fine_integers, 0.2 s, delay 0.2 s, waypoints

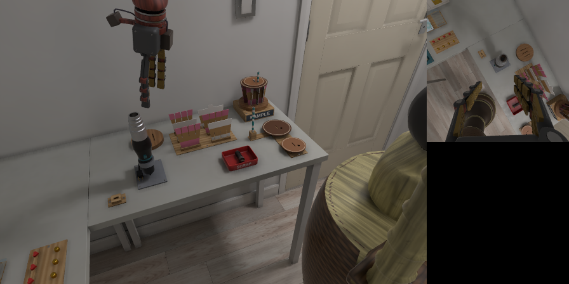R 565 298 354, 22 11 -97, 76 -64 10, 80. Base. Camera -70 489 667, 69 -39 -61, -53 -84 -6
56545,29768,35401,-28168,-13262,-3834,8026,0,0,0

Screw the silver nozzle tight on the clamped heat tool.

done
